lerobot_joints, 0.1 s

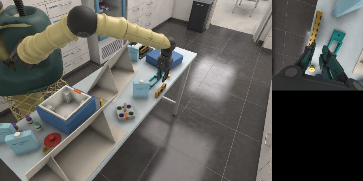R joints 132 32 26 83 -45 -63 -24, 851 -354 903, 0 1 -100, -70 72 1, 23. Torso joints 499. Base. Camera 480 -1199 1589, 18 73 -67, 98 -20 4
{"j1.pos": 132.2, "j2.pos": 32.0, "j3.pos": 26.0, "j4.pos": 83.3, "j5.pos": -45.3, "j6.pos": -63.4, "j7.pos": -24.4, "grip.pos": 20, "t1.pos": 498.6, "forward.pos": 0.0, "left.pos": 0.0, "turn_left.pos": 0.0}

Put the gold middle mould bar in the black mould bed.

{"j1.pos": 133.8, "j2.pos": 33.4, "j3.pos": 25.4, "j4.pos": 83.6, "j5.pos": -45.5, "j6.pos": -64.6, "j7.pos": -25.6, "grip.pos": 27, "t1.pos": 498.1, "forward.pos": 0.2, "left.pos": 0.0, "turn_left.pos": 0.0}
